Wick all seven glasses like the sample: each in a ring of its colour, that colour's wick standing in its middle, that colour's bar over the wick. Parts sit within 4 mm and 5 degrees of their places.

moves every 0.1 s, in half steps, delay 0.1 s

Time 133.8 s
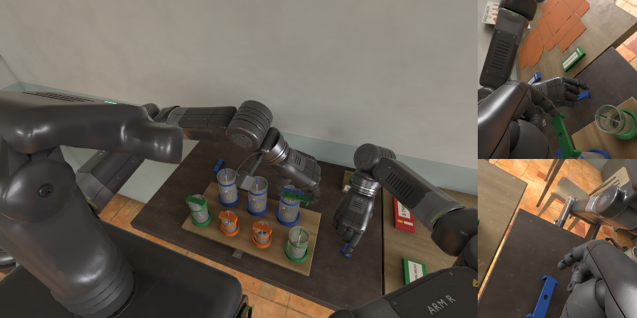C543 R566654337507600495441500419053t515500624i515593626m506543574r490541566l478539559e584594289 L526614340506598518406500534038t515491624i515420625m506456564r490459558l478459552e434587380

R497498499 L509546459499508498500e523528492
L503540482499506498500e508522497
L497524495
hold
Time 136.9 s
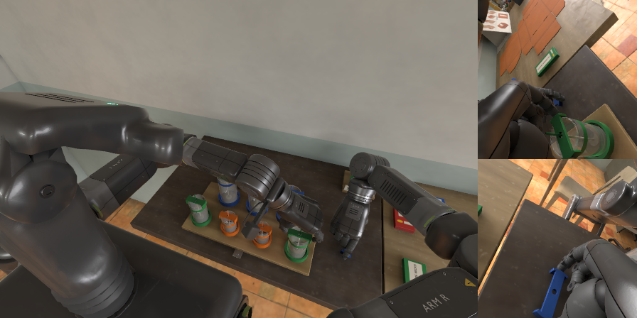C543 R565661337507600495443500418044t515507624i515588626m506543574r490541566l478539559e584598289 L528639332507598518408500538040t515492625i515418625m506456564r490458558l478459552e439601378

Rt500505500i500496500m500500499r500500499l501500499 L496494498t500509500i500489500m500501505r500501504
Rt500507500i500493500m500500497r500500497l501500497 L497476499500498500500t500506500m500500506l501503503
R497494499 L495456503498492501500t500502500m500500506r500500504l501503504
R497476499500506500500t501507500i501492500m500500497r500500497l500500497 L486438519498482501500m500500505r500499503
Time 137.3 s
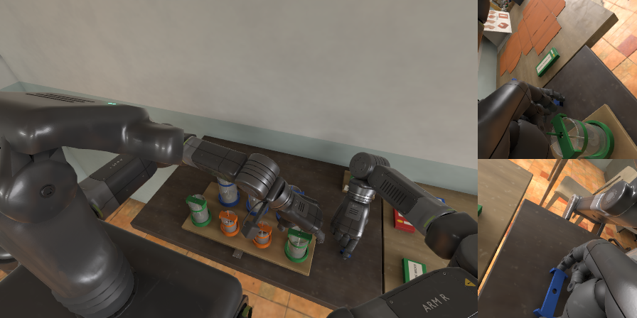C543 R565661337507600495443500418042t515508624i515588625m506543573r490541565l479539558e584598289 L528637332507598518407500538054t515501625i515408626m506457569r490459561l478460554e439600378

R497454499500512500500m500500497r500500497 L473430539496470500500r500500502
R494428502502522499500m500500497l500500498e505470485 L456440561494464502500r500500502l500500502
R491410504502532499500t500508500i500493500m500500497r500500497l501501498e505462482 L446458575494464502500
R483400506500538500500e504464481 L442474583494464502500r500500502
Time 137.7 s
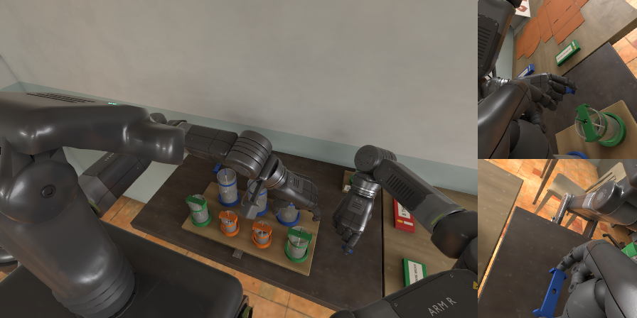C543 R565653337507600495436500423042t515508624i516587625m506543569r490541561l479539555e585594288 L523625340503599516402500520054t515501625i515407625m506457574r490459564l479462557e434593381

R476402511498538501500m500501497r500501498l500501498e501468490 L441484586494462502500r500501501l500499501
R466404517500538500500e498466497 L441486586494462499500r500501501
R456412521500538500500 L440488584494464499500
R444420527500538500500r500501499 L438488585494464499500e429496508
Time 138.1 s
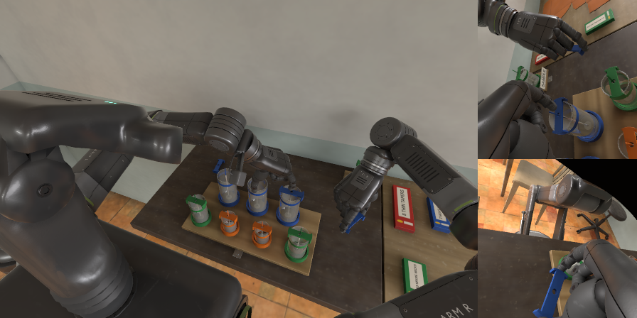C543 R562635339505600493419500441042t515509624i515587625m506544565r490541559l479541553e585587285 L512621355500599512400500496054t515501625i515407625m506457574r490459566l478462559e418591385

R433430533500540500500 L439488587494462499500e429492505
R424446537500540500500 L439488587494462499500
R417458541500540500500 L438490588494462499500
R414470544500538500500e484476527 L439492587496462498500
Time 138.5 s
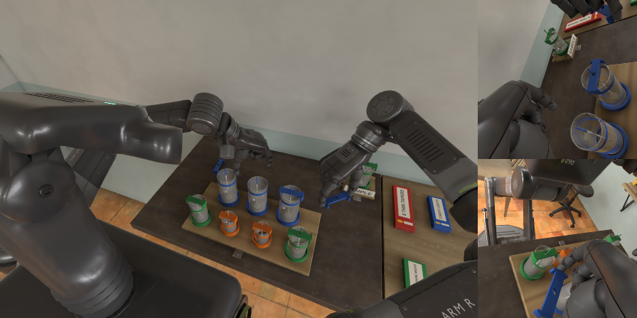C543 R548619347503600492405501469042t515509624i515587625m506544565r490542558l478541552e583581288 L499619375498600506406500467054t515501625i515407625m506457574r490460566l478461559e403591386

R412482545501538502500e484478527 L439498587496462498500
R411488546501538502500e483484530 L438504585496464498500
R411494546501538502500e482484531 L440512584495464496500
R411494546502540499500 L442522583495464496500
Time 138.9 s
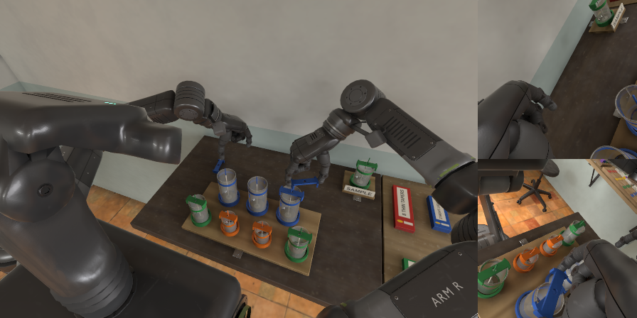C543 R530614356501600491400500496042t515509624i515587625m506544565r490542558l478541552e580577294 L486618394499600502418500443054t515501625i515407625m506457574r490460566l478461559e391592385

R411494546502540499500 L444534579495462496500
R412496545501538502500 L447550572498462497500
R420500542501536502500e473478532 L452560566498462497500
R442512528502528499500 L461576554497462495500
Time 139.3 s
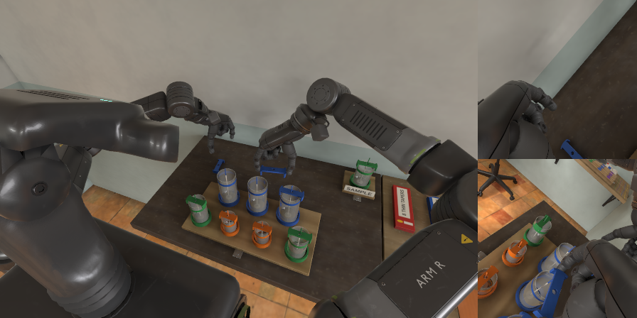C543 R511613366498600491403500524042t515509624i515587625m506544565r490542558l478541552e575573302 L475625410502600499436500423054t515501625i515407625m506457574r490460566l478461559e382596383

R466520514502520499500 L469584541498464494500
R486516504 L480588527500466496500e490540492
R497508499501504502500 L486584516500468496500e500534496
L494568506500474496500
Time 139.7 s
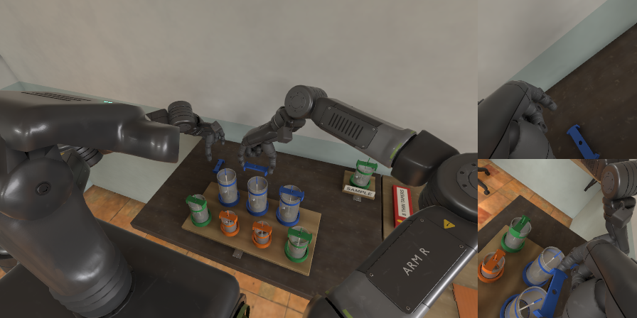C543 R502616371497600491408501538042t515509624i515587625m506544565r490542558l478541552e572571305 L468643420506600497459500409054t515501625i515407625m506457574r490460566l478461559e378605381

L497550502501480497500
L500522500
hold
L501498497500500500500
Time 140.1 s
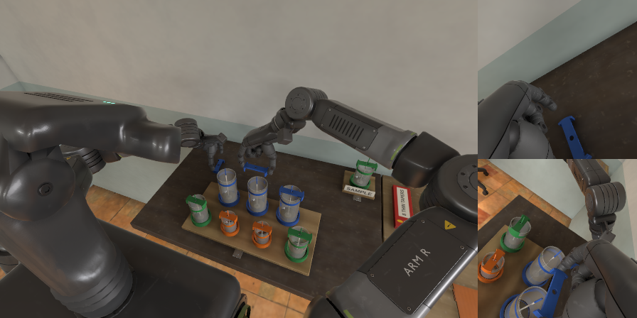C543 R502617371497600492408500539042t515509624i515587625m506544565r490542558l478541552e572571305 L467654422508600498472500404054t515501625i515407625m506457574r490460566l478461559e379610381

hold
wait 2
R502498499
R503498498 L503496498
hold
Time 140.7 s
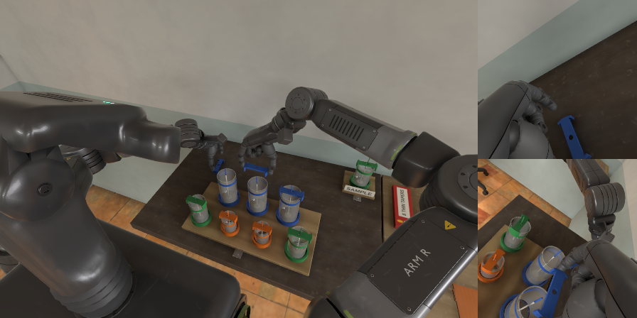C543 R503617371497600492408500539042t515509624i515587625m506544565r490542558l478541552e572571305 L467654421508600498472500404054t515501625i515407625m506457574r490460566l478461559e379610381

hold
hold
R501512494 L498510497
R502526492 L498522497
R502532492 L498528497
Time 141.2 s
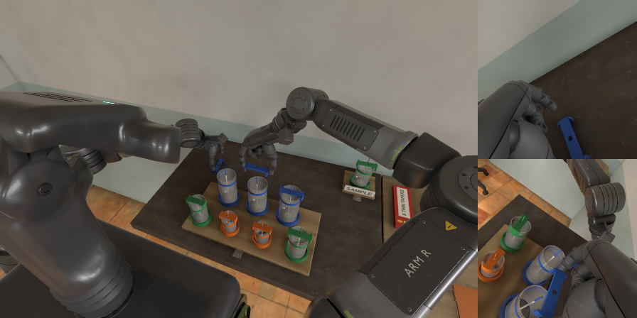C543 R503617371497600492408500539042t515509624i515587625m506544565r490542558l478541552e572572305 L468655421508600498472500404054t515501625i515407625m506457574r490460566l478461559e379610381

R500528496 L499522498
R499528498 L499516498
R500526500e499504503 L499510498
R502524499e499504503
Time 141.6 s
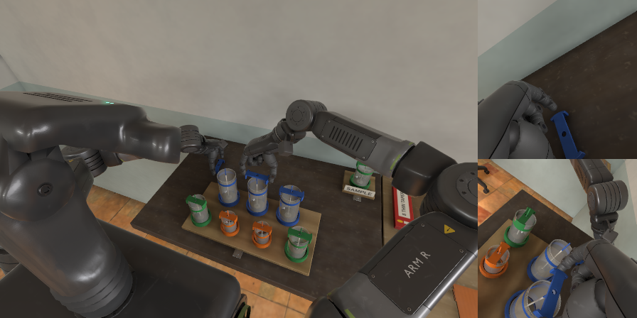C543 R503624370497600492408500539042t515509624i515587625m506544565r490542558l478541552e573575305 L467660421508600498472500404054t515501625i515407625m506457574r490460566l478461559e379613380

R502522499 L501500497
R502522499
R500518500
R499512498
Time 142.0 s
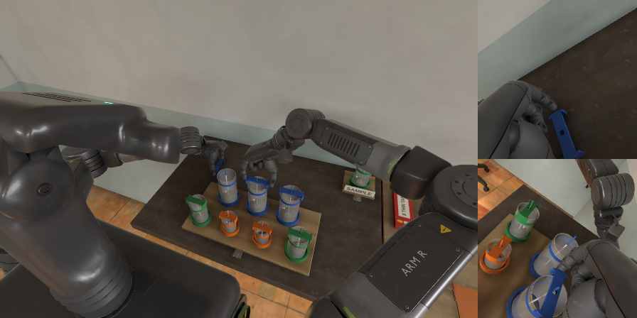C543 R503630370497600492408500539042t515509624i515587625m506544565r490542558l478541552e574576305 L467661421508600498472500404054t515501625i515407625m506457574r490460566l478461559e379613380

R499506498
R501502497
R501500497
hold
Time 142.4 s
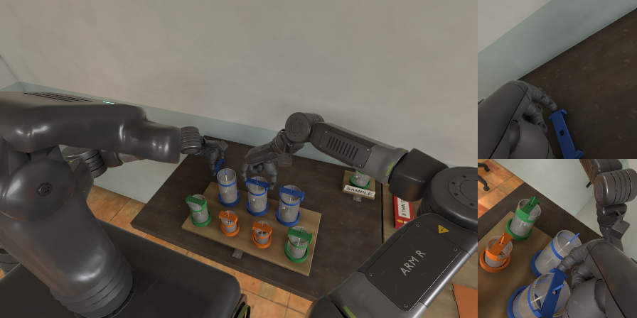C543 R503632370497600492408500539042t515509624i515587625m506544565r490542558l478541552e574578305 L467661421508600498472500404054t515501625i515407625m506457574r490460566l478461559e379613380

hold
Rt500504500i500496500 L500498500t500496500i500504500
Rt501500500i500499500 L500500500
Rt500499500i500501500 Lt500496500i500504500
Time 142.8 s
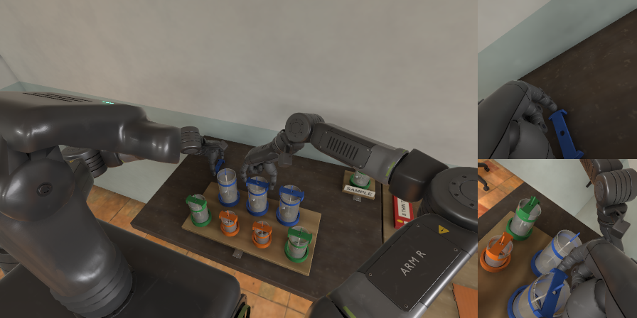C543 R503632370497600492408500539043t515508624i515587625m506544565r490542558l478541552e574578305 L467661421508600498472500404051t515498625i515409625m506457574r490460566l478461559e379613380

Rt500498500i500502500 Lt500496500i500504500
Rt500498500i500502500 Li500505500
Rt500497500i500503500 Lt500497500i500504500
Rt500495500i500503500m500499504r500499502l500500502 Lt500501500i501500500
R499496498m500500506r500497503l500500503 Lt500496500i500504500m500500499r500500499
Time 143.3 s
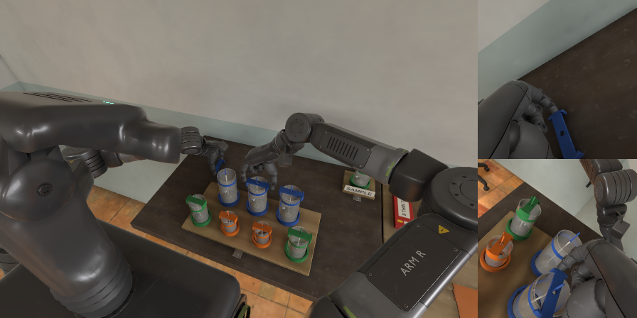C543 R503632370497600492408500539047t515505624i515590625m506544565r490542558l478541552e574578305 L467661421508600498472500404044t515495625i515414625m506457574r490460566l478461559e379613380

R501480497t500497500m500500506r500499506l500499503 Lt500493500i500507500m500500497r500500497l501499498
R502462496502502499500m500500505r500500505
R518442491502504499500l500500502 Lt500492500i500507500m500500497r500500497l501499497
R537432483503506498500m500500502r500500502l500500502e513474465 L499494498500502500500m500500497r500500497
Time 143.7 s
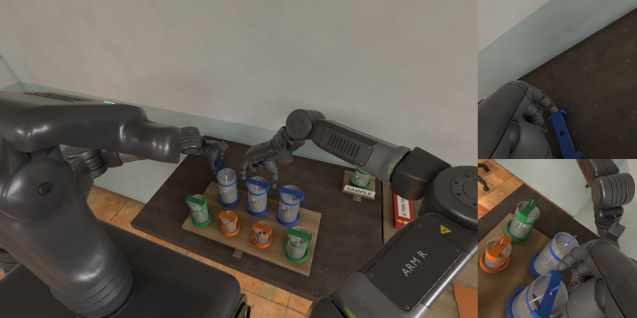C543 R504628370497600492408500539052t515501624i515592625m506544572r490540563l478540556e574576305 L467661421508600498472500404043t515494625i515415625m506457571r490460564l479460558e379613380

R562438474503506498500r500500502e523478447 L501480497500508500500m500500497r500500497l500500498
R579454468503506498500m500500501l500500502e530490436 L502462496500516500500t501493500m500500497r500500497l500500498
R592472465502508499500e534506431 L501450494500526500500
R595480463503508498500l501499502e533514426 L501444494500534500500m500500497r500499498l500499498
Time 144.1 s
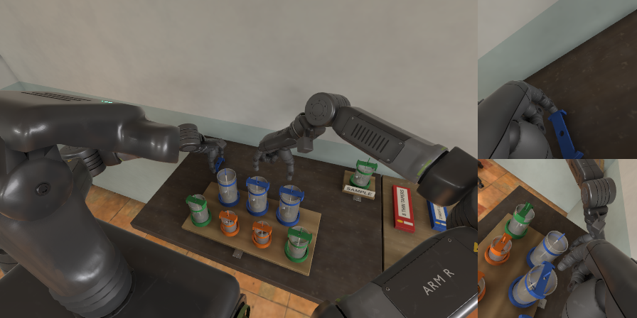C543 R515617366498600495410501543052t515501624i515592625m506544574r490540566l478540558e578572294 L468658421508600497467500406043t515493625i515415625m506457568r490460560l479460555e378612380

R595486463503508498500l501499501e528516429 L502442492500538500500
R595488463503508498500e523516433 L503446486500538500500
R593486464503508498500e518514436 L504446483500538500500t500493500m500499499r500499499
R592488462503508498500e515514438 L504448481499538498500
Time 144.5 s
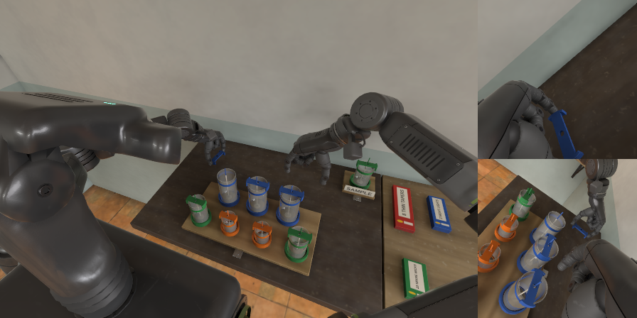C543 R535613359499600497413500548052t515501624i515592625m506544574r490540566l479539560e584575279 L468647420507600495444500417043t515493625i515415625m506457565r490459558l478459553e375606380

R587492465502506499500 L505450475499538498500
R576494470501506497500 L506450472500538500500
R551508479501504497500 L508456469500538500500
R528516489501504497500 L510458467500538500500
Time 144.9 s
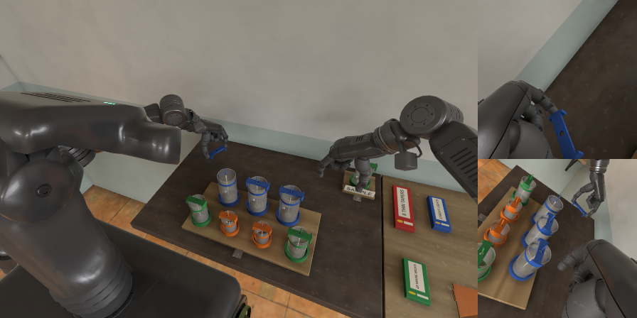C543 R553612352499600499415500553052t515501624i515592625m506544574r490540566l479539560e587579268 L469636415506600494424500435043t515493625i515415625m506456564r490458558l478459553e373602380

R511514495 L509460463500538500500
L510464460500538500500e510484505
L511466457500538500500e510484505
R496498498 L512468456500538500500
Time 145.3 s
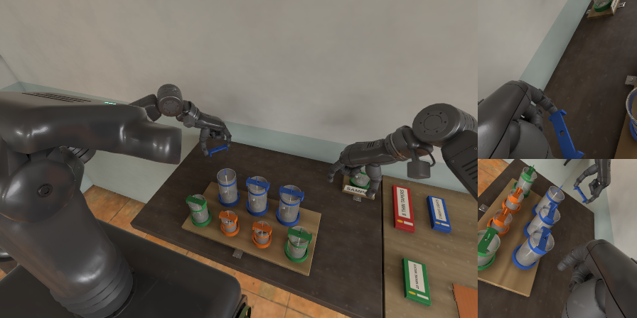C543 R558615350500600500416500554052t515501624i515592625m506544574r490540566l479539560e588581265 L472629408504600493409500459043t515493625i515415625m506456564r490458558l478459553e375600381

L511470455499538498500
L513472454498538501500
L513474454498538501500
L513472454500538500500
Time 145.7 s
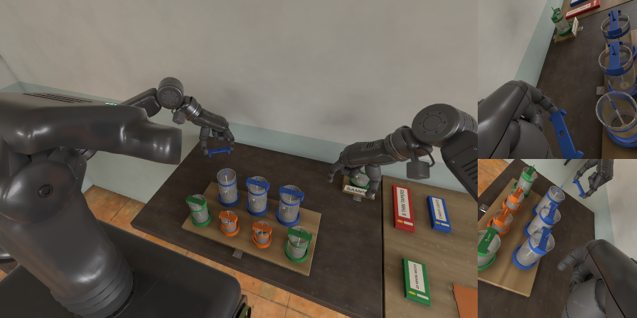C543 R557615350500600500416501554052t515501624i515592625m506544574r490540566l479539560e588581265 L475623398501600492401500485043t515493625i515415625m506456564r490458558l478459553e378598382

L512474452500538500500
L512474452500538500500
L513474454500538500500
L513478454498536501500
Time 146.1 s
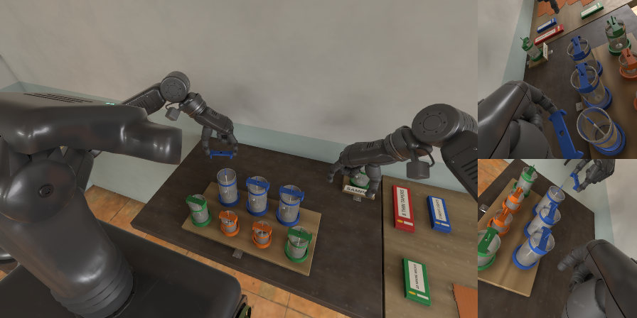C543 R557615350500600500416501554052t515501624i515592625m506544574r490540566l479539560e588581265 L478617389499600492401500513043t515493625i515415625m506456564r490458558l478459553e384597384

L510492460498532501500t499493500i501507500l500500499
L506508472499528498500e518504503
L502510484499518498500
hold
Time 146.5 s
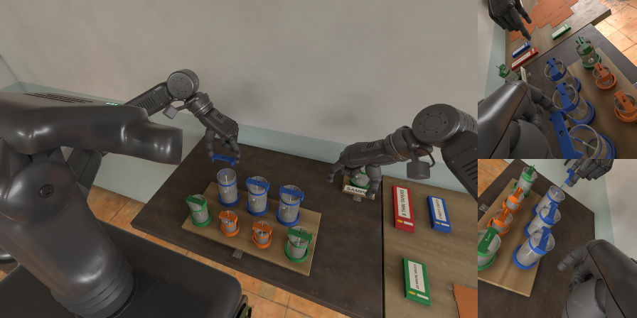C543 R558615350500600500416501554052t515501624i515592625m506544574r490540566l479539560e588581265 L480616381497600492407500536043t514493624i515415625m506456564r490458558l478459552e390597385

hold
hold
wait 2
R497496499 L496498500
R494494499 L494500502
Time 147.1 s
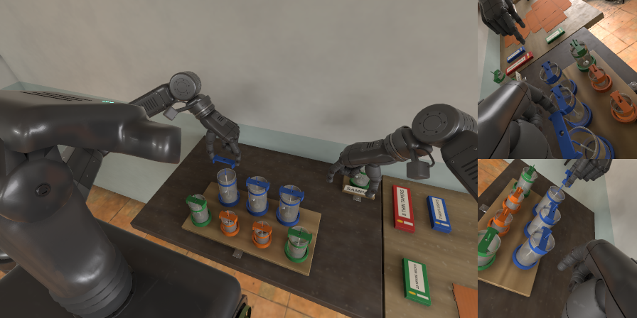C543 R557615350500600500416501554052t515501624i515592625m506544574r490540566l479539560e587580265 L480617380497600492408500539043t514493624i515415625m506456564r490458558l478459552e390597385

hold
L496498498
R497498499
hold
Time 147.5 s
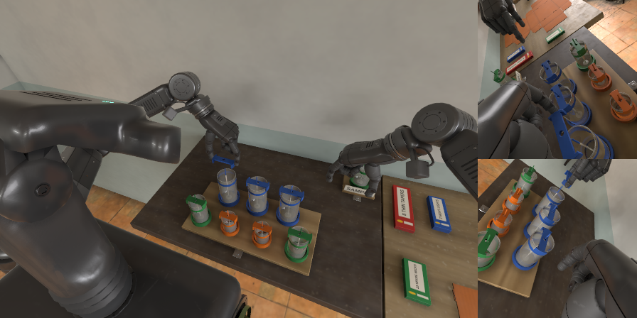C543 R557614350500600500416501554052t515501624i515592625m506544574r490540566l479539560e587580265 L480617380497600492408500539043t514493624i515415625m506456564r490458558l478459552e390597385

L497506499
L496518500500498500500t501493500
L494528499
L494530499
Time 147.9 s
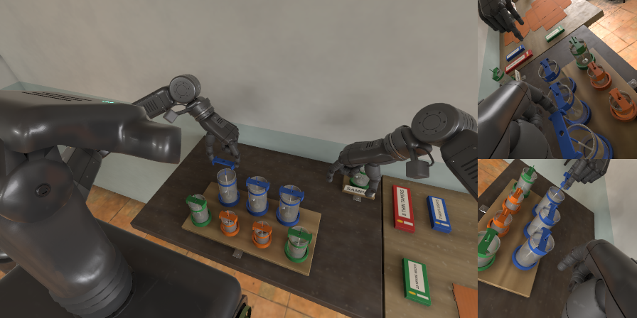C543 R557615350500600500416501554052t515501624i515592625m506544574r490540566l479539560e587580265 L480618380497600492408500539043t514493624i515415625m506456564r490458558l478459552e389598385

L497530499
L497528499
L499526498
L499524498
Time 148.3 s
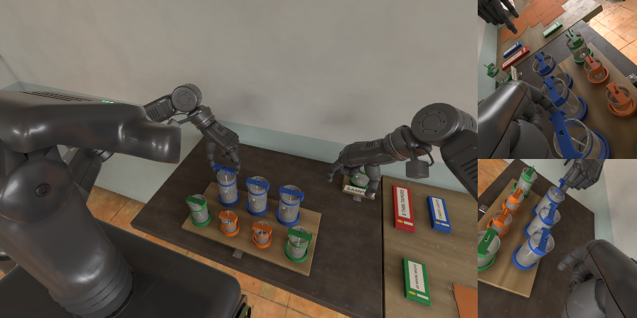C543 R557615350500600500416501554052t515501624i515592625m506544574r490540566l479539560e587580265 L479626380497600492408500538043t515493624i515415625m506456564r490458558l478459552e388602384

L501522497
L500520500502500499500
L499516498
L497510499
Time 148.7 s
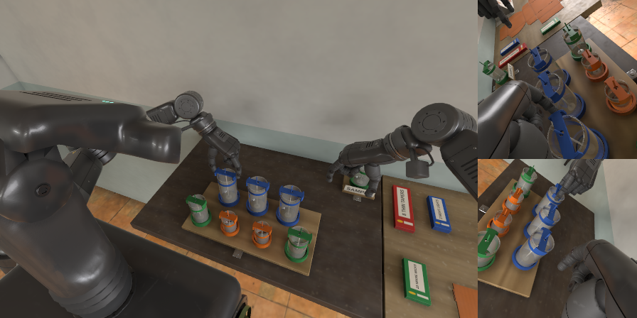C543 R557615350500600500416501554052t515501624i515592625m506544574r490540566l479539560e587580265 L480631380497600492408500538043t515493624i515415625m506456564r490458558l478459552e387605384

L497504499
hold
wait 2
Lt501497500i500504500
L497500499t500501500i500501500
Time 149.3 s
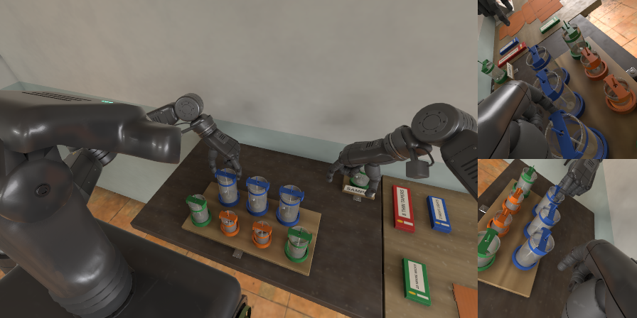C543 R557615350500600500416501554052t515501624i515592625m506544574r490540566l479539560e587580265 L480632380497600492408500538043t515493624i515415625m506456564r490458558l478459552e387605384

Li500499500
Lt500501500i500498500
Lt500502500i500498500
Lt500503500i500497500
Lt500504500i500495500m500501504r500500502l500501502
L499494498m500500506l501503503
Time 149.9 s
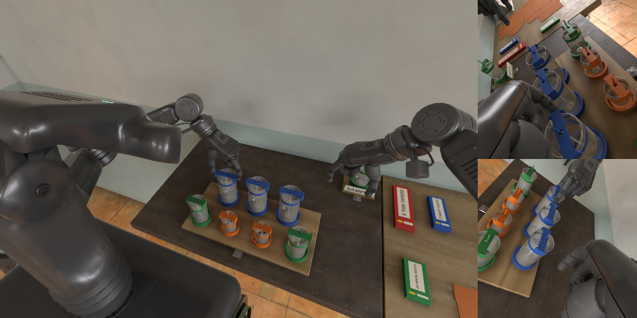C543 R557615350500600500416501554052t515501624i515592625m506544574r490540566l479539560e587580265 L480632381497600492408500538049t515497624i515411625m506456564r490458558l478459552e387606384

L498476497m500501507r500501506l501501505
L497454499m500500505
L497426499m500500504r500501505l500500502e509456506
L499404498r500500502l500500502
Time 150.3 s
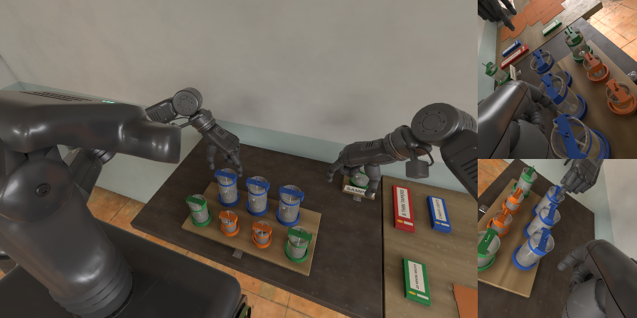C543 R557615350500600500416501554052t515501624i515592625m506544574r490540566l479539560e587580265 L480626381497600492408500538052t515499624i515408625m506457572r490459564l479461557e388604384

L498390497r500500502
L498390497l500500502
L497398499
L497414499
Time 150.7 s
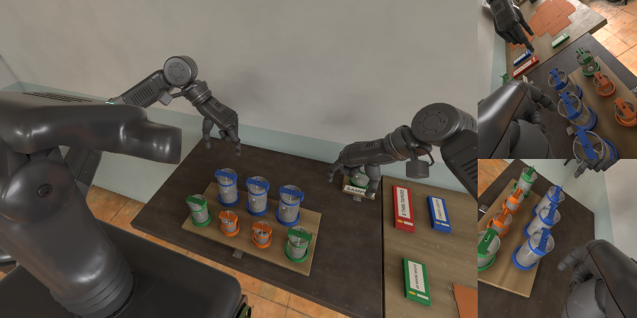C543 R557615350500600500416501554052t515501624i515592625m506544574r490540566l479539560e587580265 L480604380497600492408500538052t515499624i515408625m506456574r490459566l479461559e392592385

L497446499
L497476499
L497494499
hold
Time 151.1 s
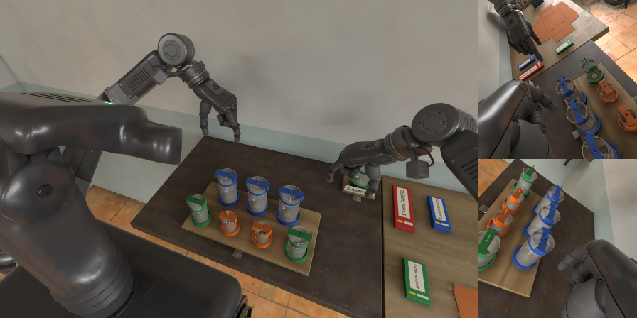C543 R557615350500600500416501554052t515501624i515592625m506544574r490540566l479539560e587580265 L480595381497600492408500538052t515499624i515408625m506456574r490459566l478461560e395586385

hold
hold
hold
hold
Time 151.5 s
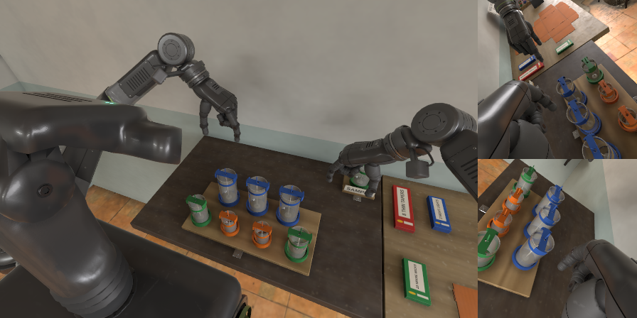C543 R557615350500600500416501554052t515501624i515592625m506544574r490540566l479539560e587580265 L480595380497600492408500538052t515499624i515408625m506456574r490459566l478461560e395586385

hold
hold
hold
hold
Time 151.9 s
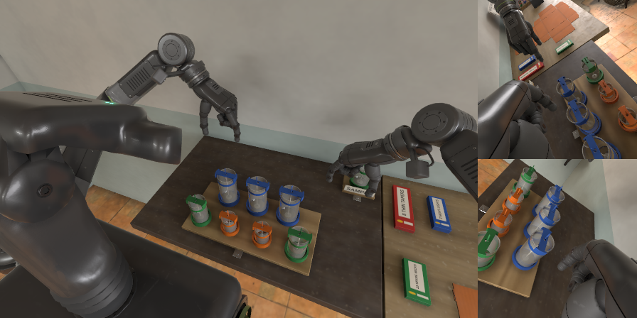C543 R557615350500600500416501554052t515501624i515592625m506544574r490540566l479539560e587580265 L480595381497600492408500538052t515499624i515408625m506456574r490459566l478461560e395586385

done
